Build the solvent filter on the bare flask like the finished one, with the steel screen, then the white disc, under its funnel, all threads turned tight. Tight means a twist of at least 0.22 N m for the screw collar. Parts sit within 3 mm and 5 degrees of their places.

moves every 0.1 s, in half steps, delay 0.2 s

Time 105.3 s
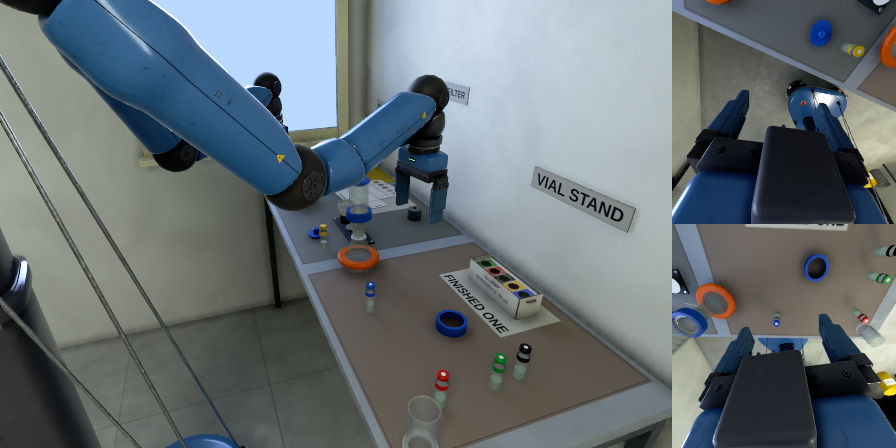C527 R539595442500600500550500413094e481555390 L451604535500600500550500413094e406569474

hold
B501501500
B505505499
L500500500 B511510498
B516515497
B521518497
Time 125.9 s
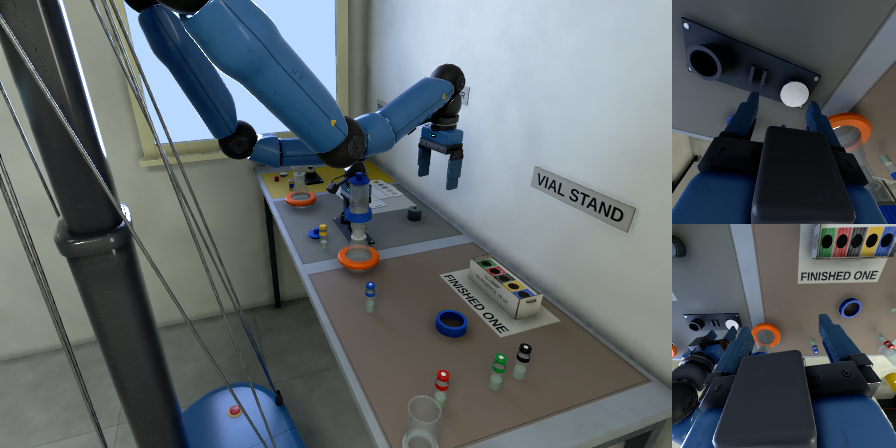C527 R558595485500600500546500411094e498555436 L511646524500600501546501411068e435571502

L500502500
L500500500
hold
hold
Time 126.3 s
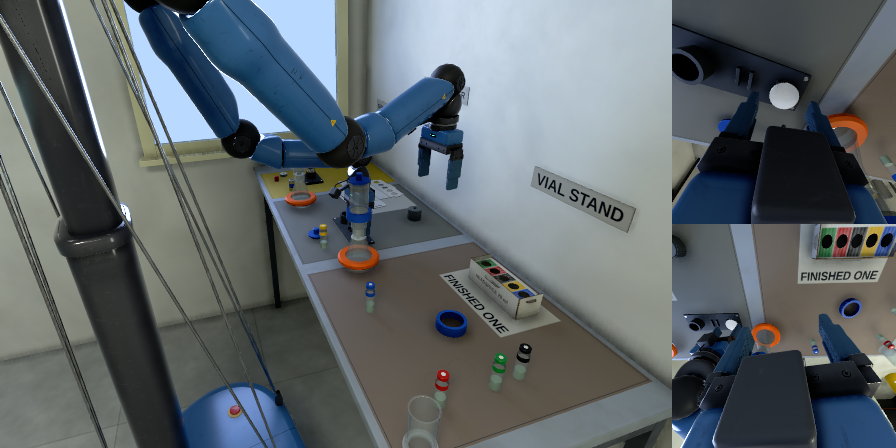C527 R558595485500600500546500411094e498555435 L512647522500600500545500411068e437571502

hold
L500516500
L500532500
L500530500
L500520500
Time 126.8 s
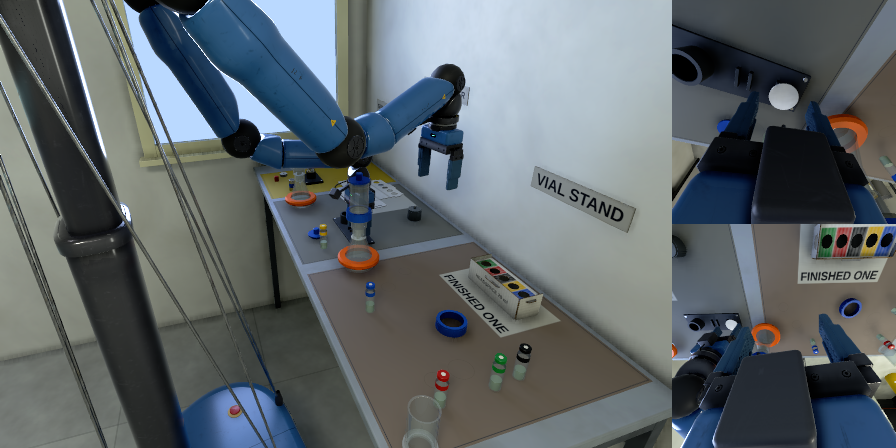C527 R558595485500600500546500411094e498555436 L512649521500600500545500411068e437570502

hold
hold
L500498500500500500475
L498500499
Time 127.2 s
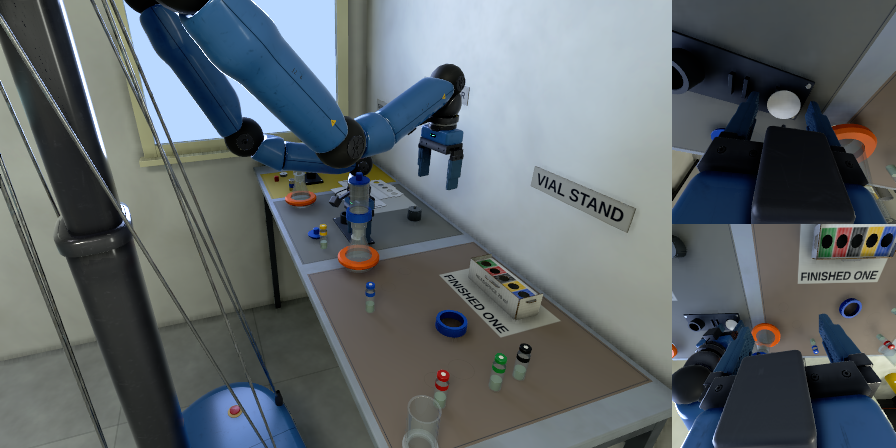C527 R558595485500600500546500411094e498555435 L512653521500600500545500411068e439570502

hold
hold
hold
hold
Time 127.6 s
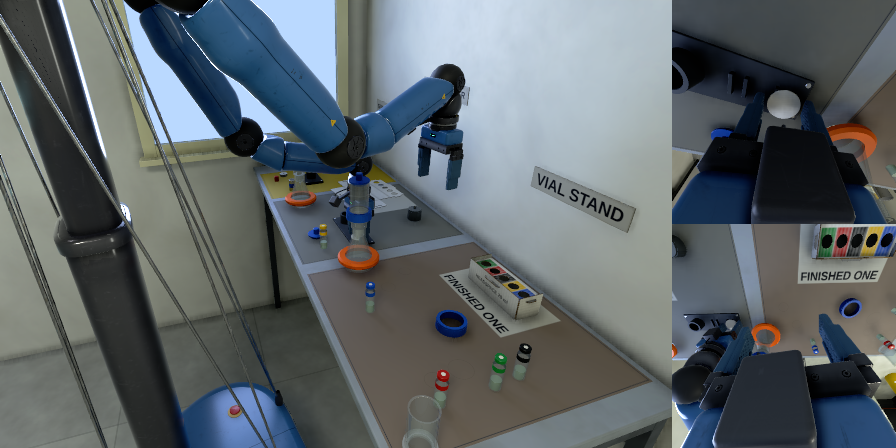C527 R558595485500600500546500411094e498555435 L512653521500600500545500411047e439570502

hold
L500500500500500500497
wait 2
L495476509
L487452520
L472440542500498500500
L456438562
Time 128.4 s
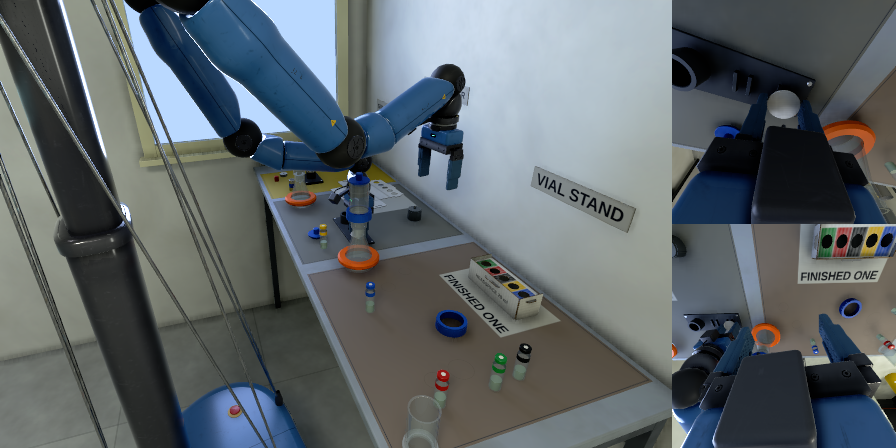C527 R558595485500600500546500411094e498555435 L512650523500600500545500411045e438570502

L448438572500496500500
L446440575
L446442575502496501500
L448444576502496501500
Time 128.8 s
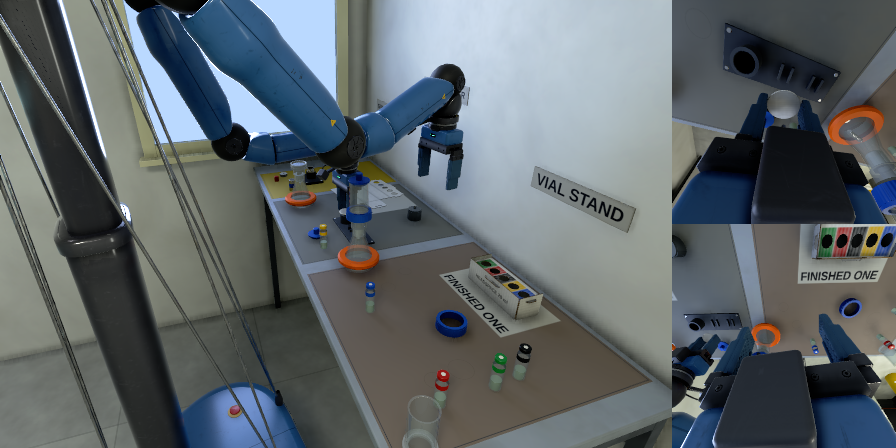C527 R558595485500600500546500411094e498555436 L502637536501600500547499412045e430573504

L446444575501496503500
L446444575499494502500
L445446577500494500500
L443450578502496501500
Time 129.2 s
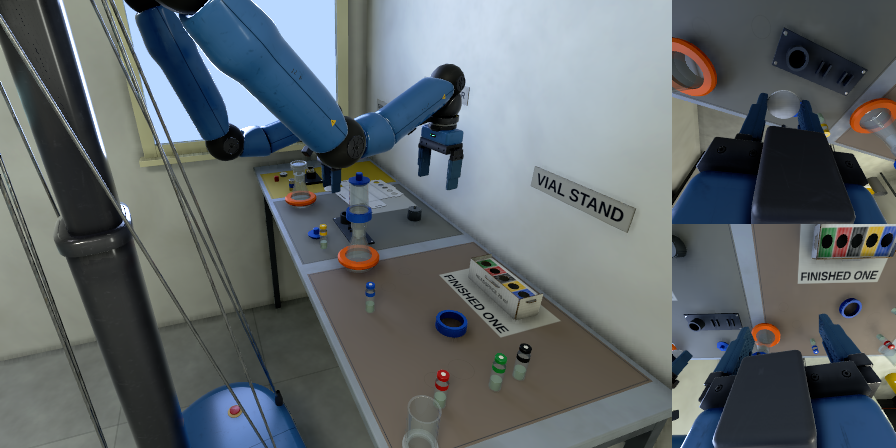C527 R558595485500600500546500411094e498555436 L491624553500600500550500413045e425574508

L442454580502496501500
L441460581500496500500
L440474583499496502500
L440488583501496503500
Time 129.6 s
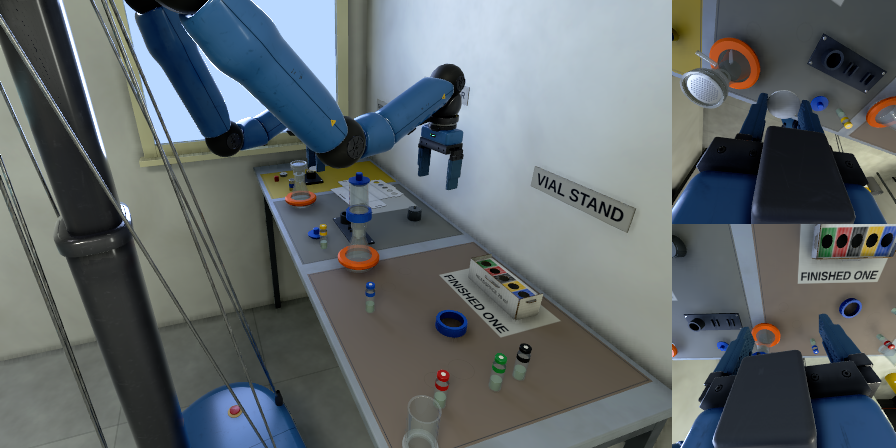C527 R558595485500600500546500411094e498555435 L478613570501600500553500415045e423573514

L446502575502496501500
L456512562
L473512540
L486508517
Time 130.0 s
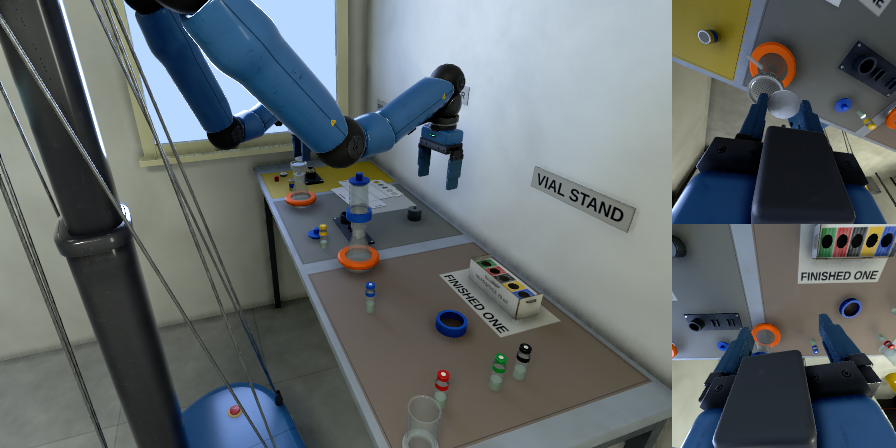C527 R558595485500600500546500411094e498555435 L466612587500600500555500417045e422571522

L494502506
L499500502500498500500
hold
hold
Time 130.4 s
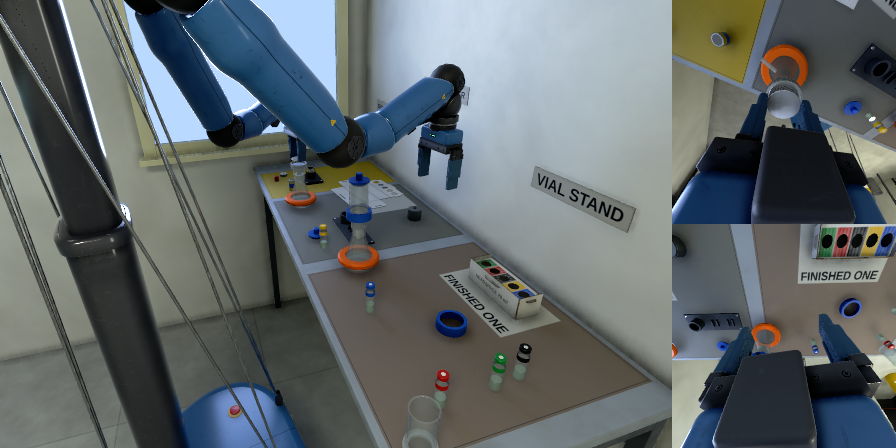C527 R558595485500600500546500411094e498555435 L463614591500600500555500417045e421570525

hold
L501510498
L502518497
L500516496
L500508500502500501513
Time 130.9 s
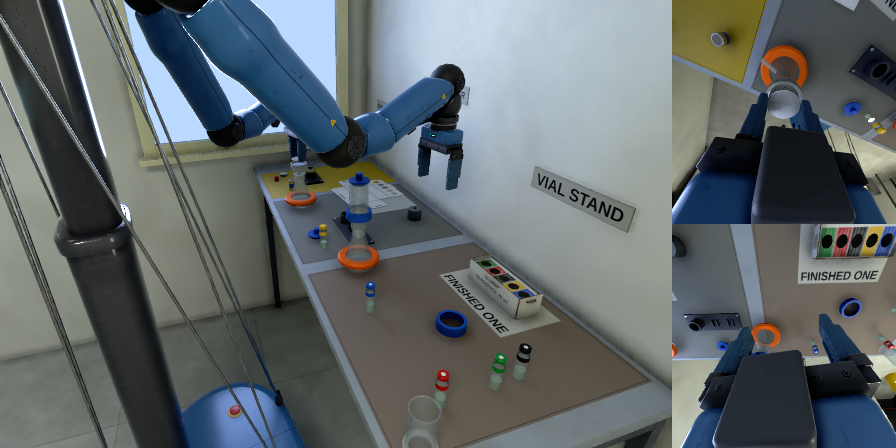C527 R558595485500600500546500411094e498555436 L463614591500600500556500417045e422570525

hold
L500500500500500500500
hold
hold
